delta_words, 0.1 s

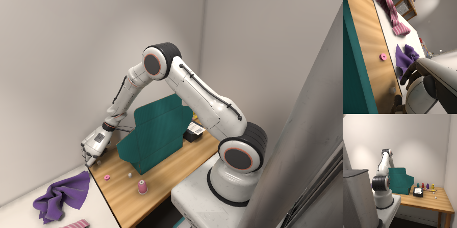R -408 643 570, -41 90 15, -34 0 -94, 18, tips 24 39 154, 24 94 156, 9 61 105, -14 57 94, -30 55 84. Base. Camera 675, -1 53 85, 100 1 0

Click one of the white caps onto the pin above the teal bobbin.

R down 14 tipaway 0 close 2t500501500i500499500m500500501r500500500l500500500 B500500500
